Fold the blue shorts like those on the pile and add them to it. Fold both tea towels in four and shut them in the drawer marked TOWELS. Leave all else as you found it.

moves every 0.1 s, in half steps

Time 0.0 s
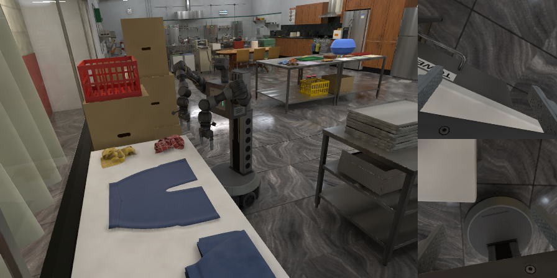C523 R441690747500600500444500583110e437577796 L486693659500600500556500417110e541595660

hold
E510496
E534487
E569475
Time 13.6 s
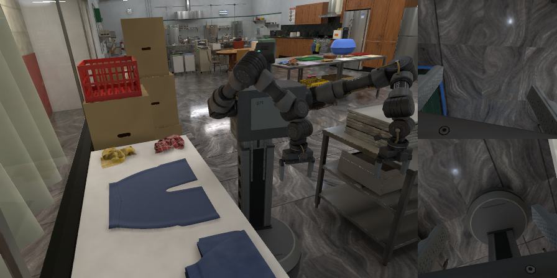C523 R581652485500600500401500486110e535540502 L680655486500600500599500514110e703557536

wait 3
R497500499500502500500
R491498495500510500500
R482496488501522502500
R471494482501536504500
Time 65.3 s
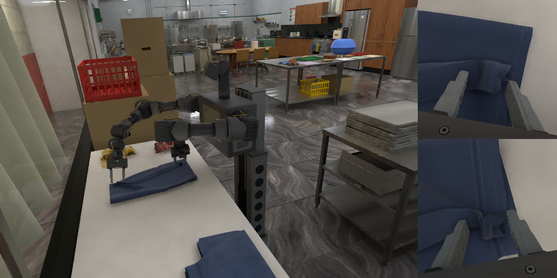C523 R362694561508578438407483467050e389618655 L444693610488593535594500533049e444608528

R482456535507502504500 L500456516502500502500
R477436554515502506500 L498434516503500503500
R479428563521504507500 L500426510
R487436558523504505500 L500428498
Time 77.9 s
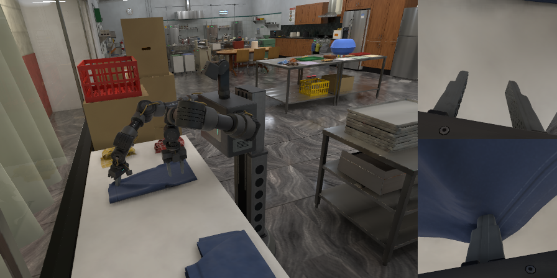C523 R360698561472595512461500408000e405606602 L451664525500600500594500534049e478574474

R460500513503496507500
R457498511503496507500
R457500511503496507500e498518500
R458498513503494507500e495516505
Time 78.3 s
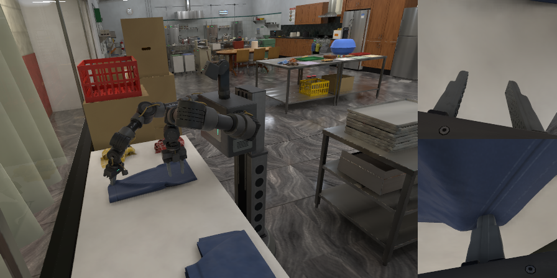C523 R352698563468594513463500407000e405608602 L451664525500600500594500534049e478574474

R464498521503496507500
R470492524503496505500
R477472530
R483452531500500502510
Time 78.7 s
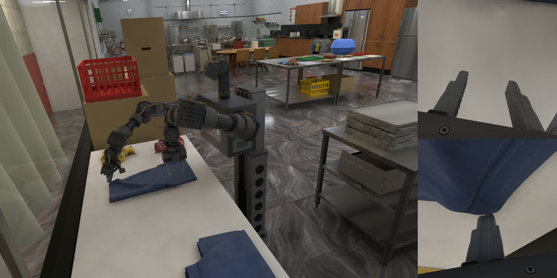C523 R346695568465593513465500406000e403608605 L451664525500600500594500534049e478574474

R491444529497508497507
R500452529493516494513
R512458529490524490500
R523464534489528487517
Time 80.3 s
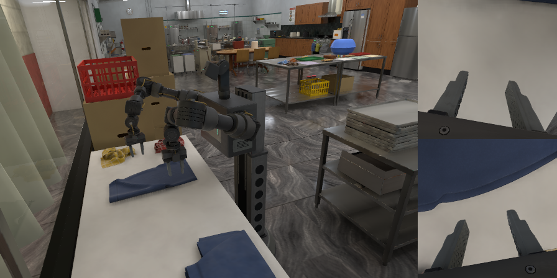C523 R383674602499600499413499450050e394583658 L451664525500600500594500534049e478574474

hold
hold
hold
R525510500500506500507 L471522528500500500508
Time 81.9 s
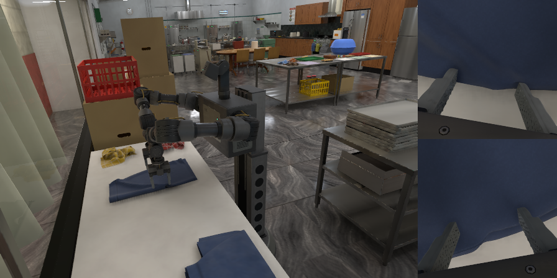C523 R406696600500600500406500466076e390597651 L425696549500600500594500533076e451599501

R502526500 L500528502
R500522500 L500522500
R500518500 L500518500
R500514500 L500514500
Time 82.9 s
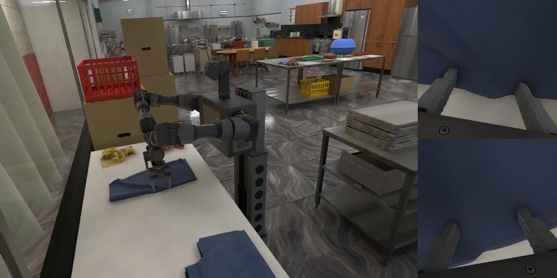C523 R407701600500600500406500466076e389601650 L425700549499600500594501533075e451603502

hold
hold
hold
R500504502500500500490 L500504500500500500490
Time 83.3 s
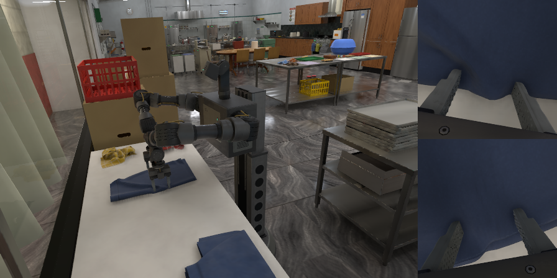C523 R407701600500600500406500466067e389602650 L425700549499600500594500534067e451603501

hold
hold
hold
R500504500500500500492 L500504500500500498492
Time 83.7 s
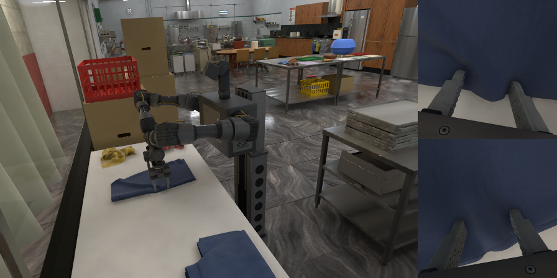C523 R407701600500600500406500466057e389602650 L425700549499600500594501534057e451603501

hold
L502504498500500498497
hold
R498504500500500500490 L502504498498500498493
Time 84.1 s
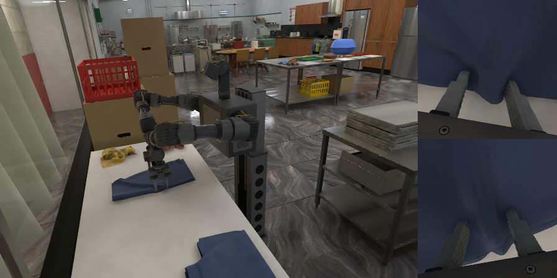C523 R407701600500600500406500466049e389602650 L425700549499600500594501534047e451603501

hold
hold
L500504500500500498500
R500504500500500500490 L500504500500500498490
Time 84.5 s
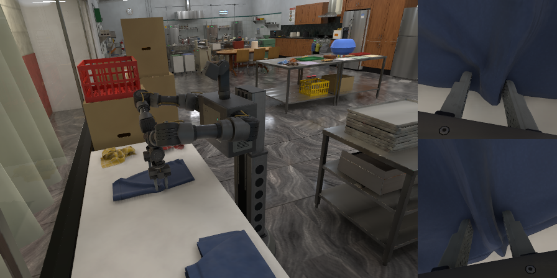C523 R407701600500600500406500466040e389602650 L425700549499600500594501534041e450603502

hold
hold
hold
R500504502500500500492 L500504498500500498490
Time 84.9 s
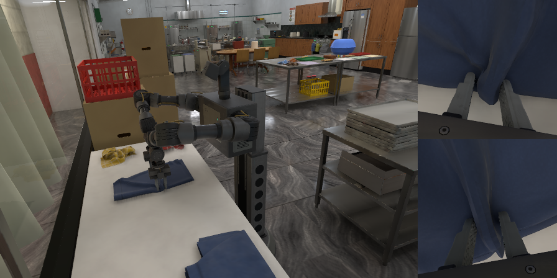C523 R407701600500600500406500466025e389602650 L425700549499600500594501534026e450603502

hold
hold
R498504500500500500497
R498504502500500500490 L500504498500500500490
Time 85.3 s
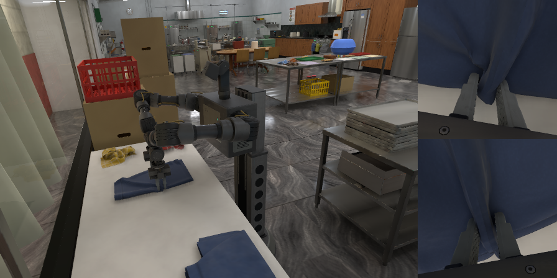C523 R407700600499600499406499466015e389602650 L425700549500600500594500534019e451603502

R500504502500500498490 L500504498500500500490
R500506502502500498493 L500504498500500500491
R500506500502500500493 L500506498498500498491
R500506502500500500494 L500506498498500498494
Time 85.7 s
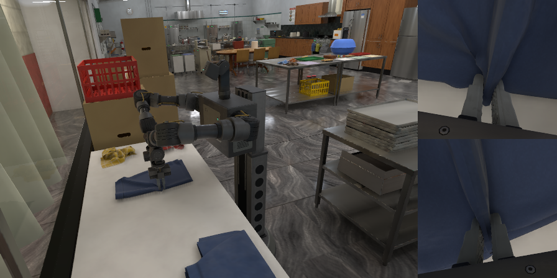C523 R407700599499600500406499466011e389602650 L425700549499600500594500534009e451603501

R500504502500500500495 L500506498498500498494
R500504502500500498495 L501506496500500500495
hold
hold
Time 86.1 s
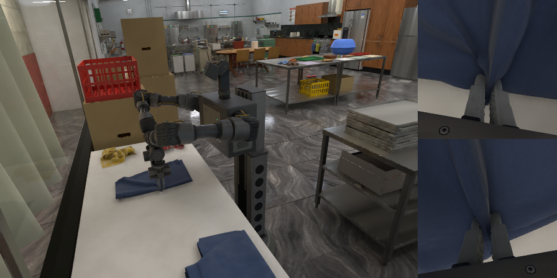C523 R407700600500600499406500466011e389602650 L425700549499600501594501534007e451603501

L501508496498500498500
hold
hold
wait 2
R500486502 L501488496e502482502
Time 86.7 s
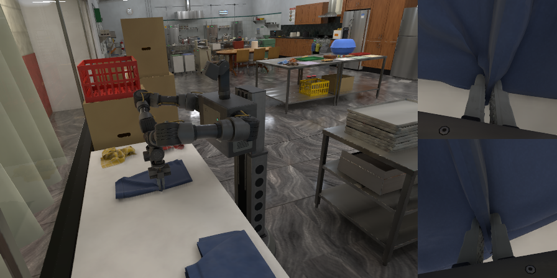C523 R407700600500600499406500466011e389602650 L425700549499600500594500533008e451603502

R500468502 L501470496
R500454502 L501456496
R502450502 L502450498
R502448500 L500448498
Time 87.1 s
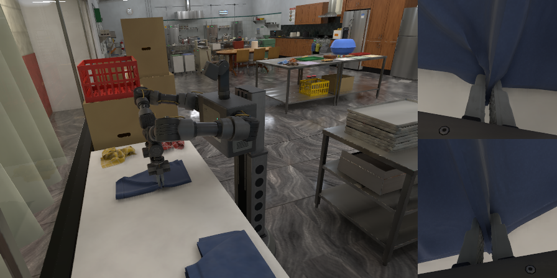C523 R406693600500600499406500466011e390596652 L425693549500600500594500534007e452596501

R500450500 L500448500
R500452500 L500450500
R500452500e511458505 L500452500
R502460500 L502460500
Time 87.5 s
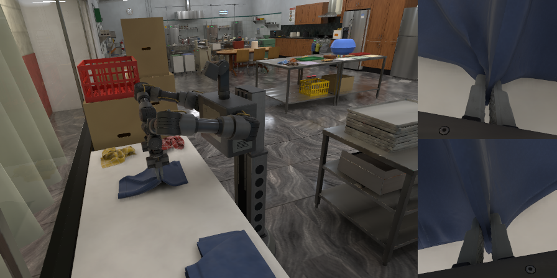C523 R406683600500600500406500466011e392589653 L425683549500600500594500534007e454589501

R502468500 L502470500
R500484500 L502484500
hold
R498500502
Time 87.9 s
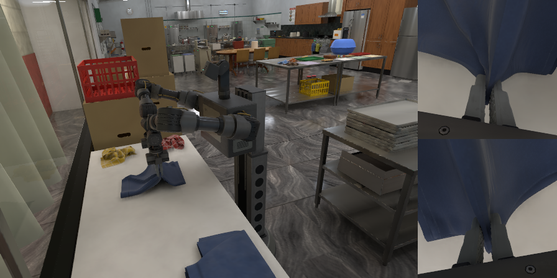C523 R407679600500600500406500466011e393586654 L425679549500600500594500534007e454587501

hold
L500500498
hold
hold
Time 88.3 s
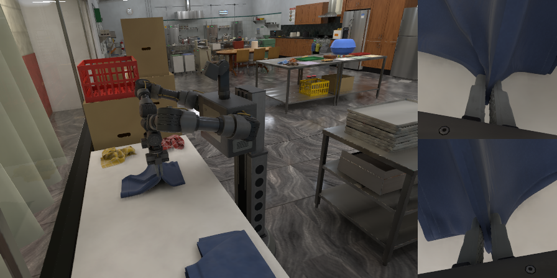C523 R406679600500600500406500466011e393586654 L425679549500600500594500534007e454587501

hold
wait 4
R500478500498500508500 L498478500498500508500
R498456500494500517500 L498454500494500515500
R496438499493500523500 L498438498493500521500
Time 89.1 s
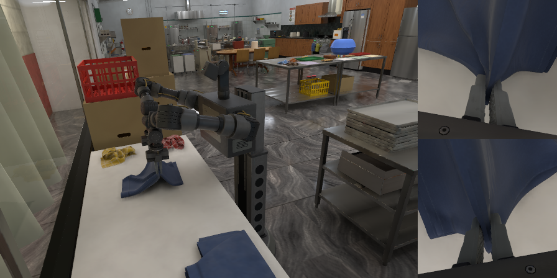C523 R406674600493600497406493466011e394582655 L424674549494600498594507534007e456584500

R498438500493500521500 L500438498491500522500
R496440499493500521500e526436502 L496440499491500521500e524436514
R496444499494500519500e533428499 L494444499491500521500e528426521
R498452500494500517500e531438499 L496452499494500517500e525438518
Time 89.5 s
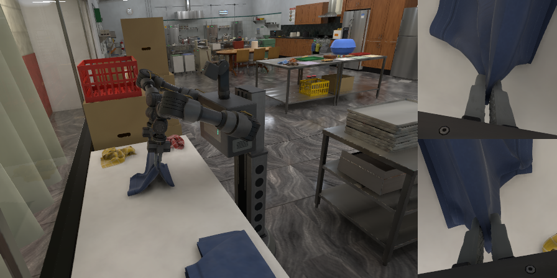C523 R405663599480598493408479467011e399571656 L423663549480598492592522533007e460572503

R500464500495500513500 L500464498495500513500
R500480500 L500480498
L498492498
hold
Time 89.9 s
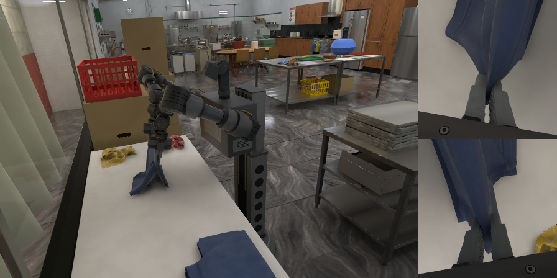C523 R405659599476597491409474467011e401566656 L423659548476597491591526532007e462567504

L500500500
hold
R502496500 L502498500
R500490500e502488498 L500490500e502490500
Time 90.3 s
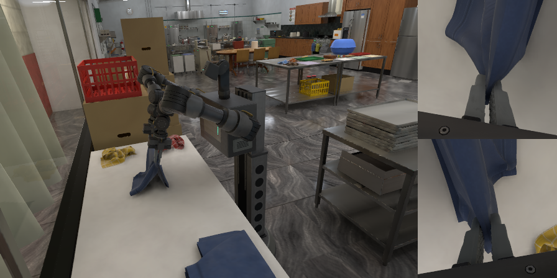C523 R405659599476597491409474467011e401566656 L423659549476597491591526532007e462567504

R500478500e502476498 L500478500e502478500
R500464500e500462498 L500464500e502464498
R502450500e502454500 L502450498e502454498
R502442500e503448503 L502442498e504446499
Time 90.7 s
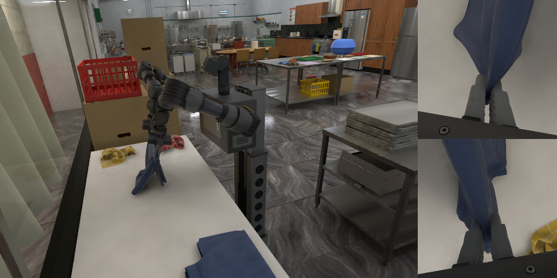C523 R405652599476597491409474467011e402560656 L423651548476597491591526532007e463560504

R500442500e503448503 L502444500e504446499
R500450502e502450500 L500450500e502450500
R500454502e500454498 L500454500e500454500
R500454500e498454498 L500454500e500454500
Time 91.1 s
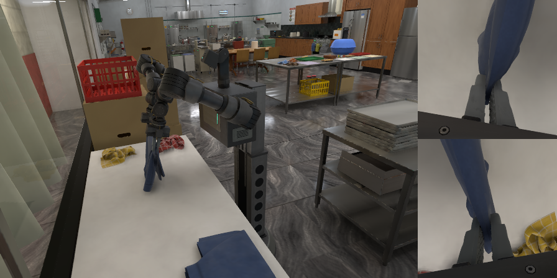C523 R405642599476597491409474467011e402550657 L423642549476597491591526532007e463551504

R500452500e498454498 L500454500e500454500
R500450500e500452498 L502450500e500452498
R502452502e500452498 L502452498e500452498
R500450500e500450498 L502450498e502450498
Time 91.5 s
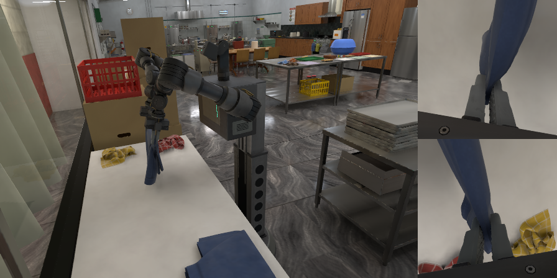C523 R405632599476597491409474467011e402540657 L424632548476597491591526532007e463541504

R500452500e500452498 L500452500e502450500
R500452500e500452498 L500452500e502452500
R502456502e498456498 L500456500e500456500
R502466502e495462495 L500464500e496462499
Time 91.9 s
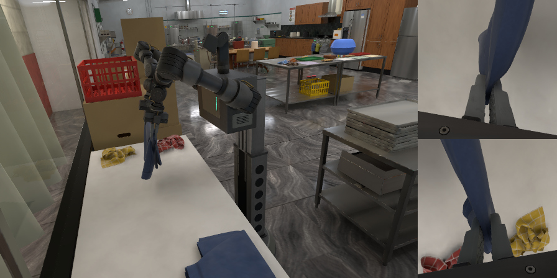C523 R405623599476597491409474467011e402531657 L423623549476597491591526532007e463532504

R500480500e495476495 L500478500e496474499
R500492500
hold
hold
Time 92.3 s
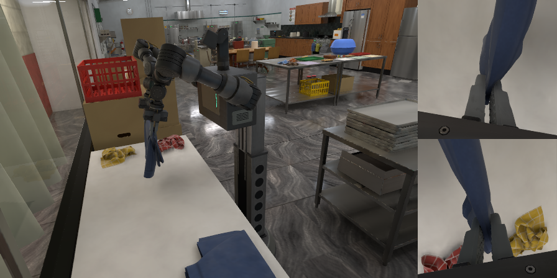C523 R405622599476597491409474467011e401528656 L423622549476597491591526532007e462529504

hold
L502498498
hold
hold
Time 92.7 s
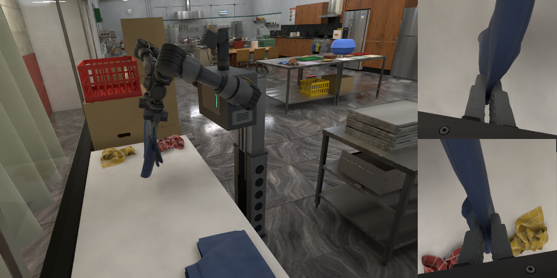C523 R405622599476597491409474467011e401528656 L423622548476597491591526532007e462529504

hold
hold
hold
hold
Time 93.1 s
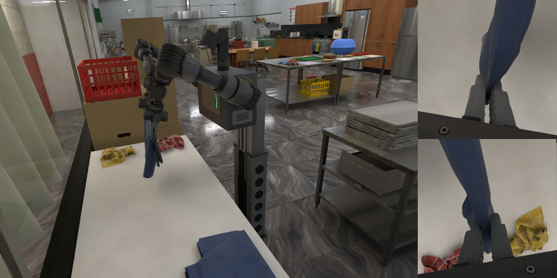C523 R405622599476597491409474467011e401528656 L423622548476597491591526532007e462529504

hold
hold
hold
hold
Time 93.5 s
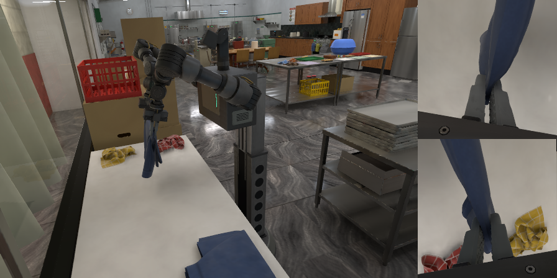C523 R405622599476597491409474467011e401528656 L423622548476597491591526532007e462529504

hold
hold
hold
hold
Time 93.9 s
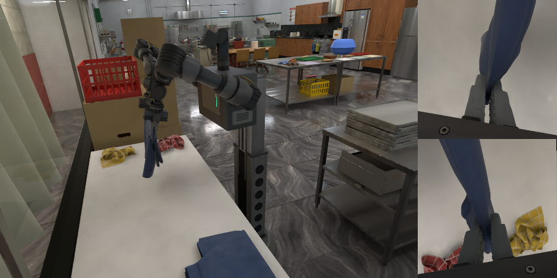C523 R405622599476597491409474467011e401528656 L423622548476597491591526532007e462529504

hold
hold
hold
hold
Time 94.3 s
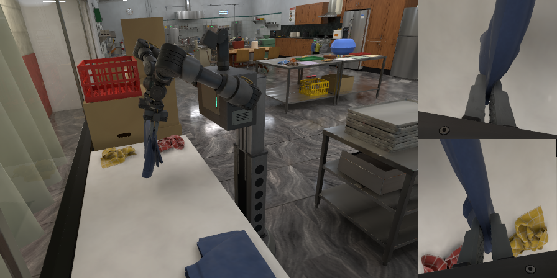C523 R405622599476597491409474467011e401528656 L423622548476597491591526532007e462529504

hold
hold
hold
hold
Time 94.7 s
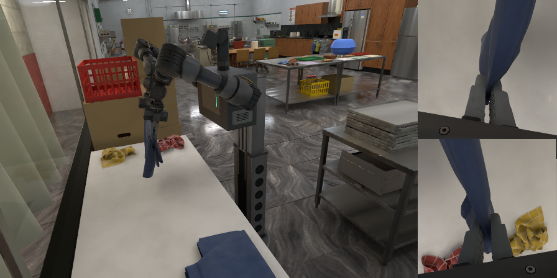C523 R405622599476597491409474467011e401528656 L423622548476597491591526532007e462529504

hold
hold
hold
hold
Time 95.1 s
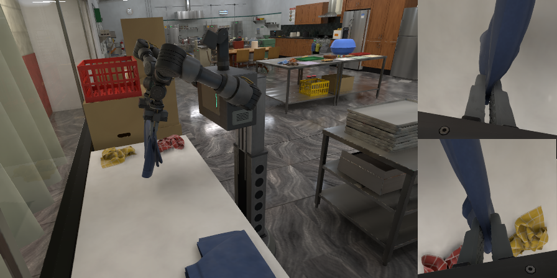C523 R405622599476597491409474467011e401528656 L423622548476597491591526532007e462529504

hold
hold
hold
hold
B496500500
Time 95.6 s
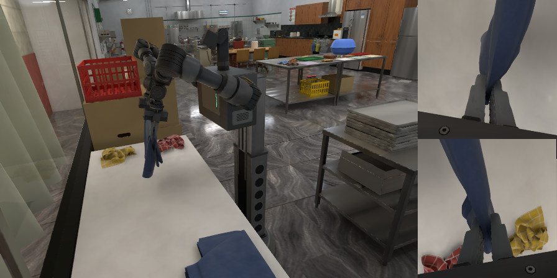C523 R405622599476597491409474467011e401528656 L423622548476597491591526532007e462529504

B487500500
B475500500
B463500501
B453500501
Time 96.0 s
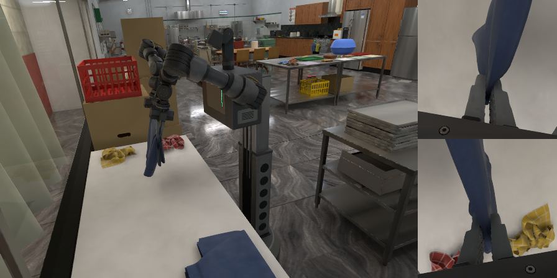C523 R415622604476597491409475467011e409528660 L433622553476597491591525532007e470529508

B444500501
B437500502
B432500502
B431500502
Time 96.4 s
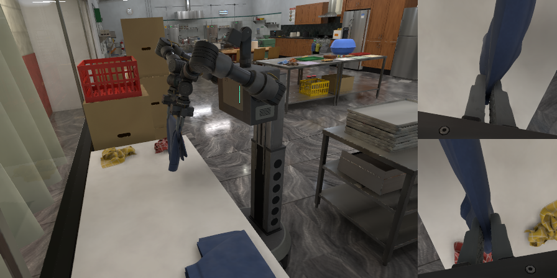C523 R439622614476597491409474467011e432528670 L457622564476597491591526533007e493529518

B431500501
B433500502
B438500502
B445500502
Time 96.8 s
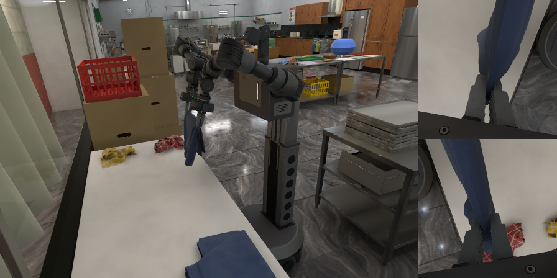C523 R464622625476597490409474467011e456528681 L482622575476597491591526533007e518529529

B454500501
B464500501
B477500500
B489500500
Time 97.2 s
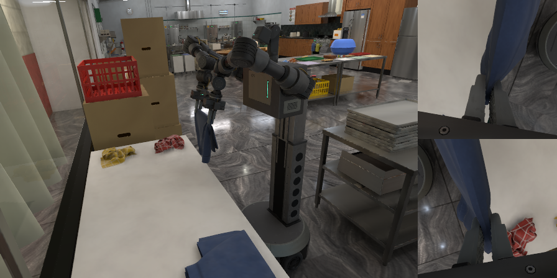C523 R476622631476596490410474466011e470528687 L495621580476597491591526533007e533529536

B497500502
B501500508
B501500516
B500500525
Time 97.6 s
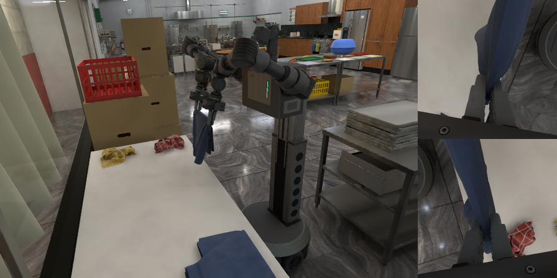C523 R475622627477597490410474464011e470528685 L495622577477597490590525536007e535529535

R504496499 B500500533
B500500540
L503498497 B500500546
R499500497 B500500552
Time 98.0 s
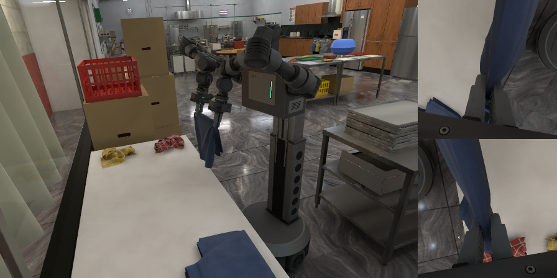C523 R477622613478597487415474453011e465528671 L503622566478597487585526546007e547529529

B500500559
R503498499 B500500565
B500500570
B500500575
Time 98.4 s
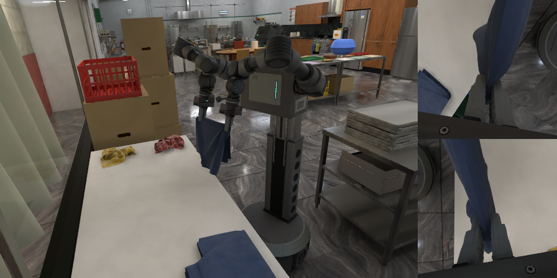C523 R484622591480597483426474438010e461528647 L518622549480597483575526561007e567529521

B500500579
R500500500 L501500498500498500500 B500500583
B500500585
B500500586
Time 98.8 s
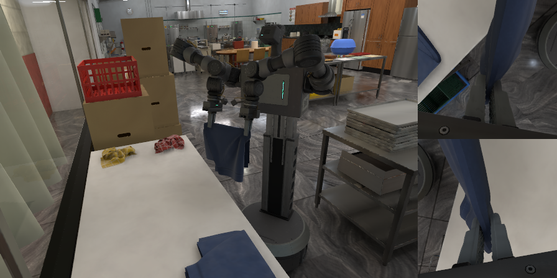C523 R497622565485597479442474423010e462528615 L540622533485597479558526578007e594529517

B500500588
B500500589
R501498502 B500500590
L501498502 B500500590
